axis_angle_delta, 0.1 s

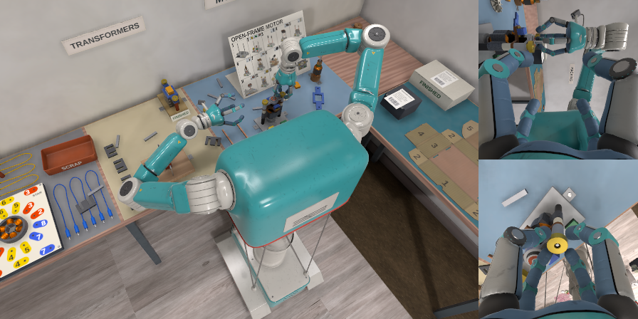R 391 -223 152, 0 1 -100, -100 -1 0, 28, tips 0 -20 124, 20 0 123, 0 21 123, -20 0 123. L 371 4 204, 8 -100 -1, 70 5 71, 76, tips 0 44 123, 45 0 123, 0 -45 123, -45 0 123. Base. Camera -368 390 1128, 47 -26 -84, -46 -89 1

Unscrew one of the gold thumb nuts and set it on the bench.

right position: 0.1 0.1 0.0; rotation: -0.24 0.33 0.92 0.9; gripper: 0.8; thumb: 0.0 0.6 0.0; index: -0.5 0.0 0.0; middle: 0.0 -0.6 0.0; ring: 0.5 0.0 0.0
left position: 0.0 0.0 0.0; gripper: 7.6; thumb: 0.0 0.1 0.0; index: 0.0 0.0 0.0; middle: 0.0 0.0 0.0; ring: 0.0 0.0 0.0
base: 0.0 0.0 0.0
